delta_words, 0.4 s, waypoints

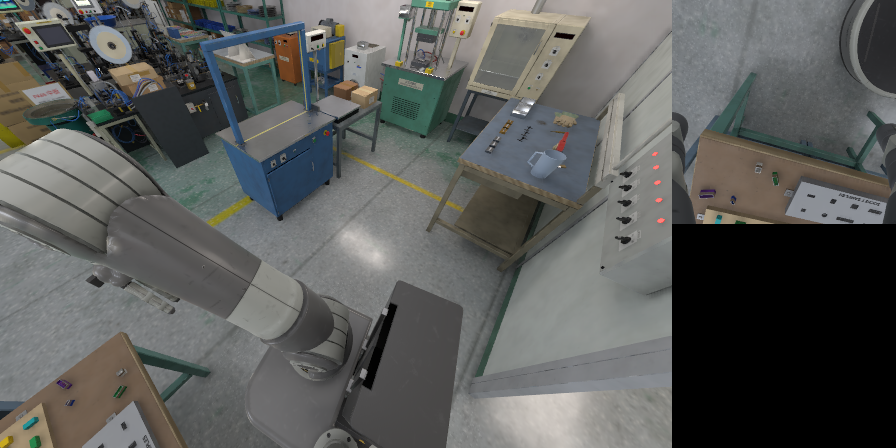R -562 647 289, 0 100 0, 91 0 -42, 152, tips 0 -93 176, 30 125 157, 0 90 178, -30 125 157. Base. Head -64 51. Camera 896, 0 77 63, 100 0 0

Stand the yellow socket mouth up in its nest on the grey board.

R right 10 away 3 cw 1t500500500i500500500r500500500 B508500512
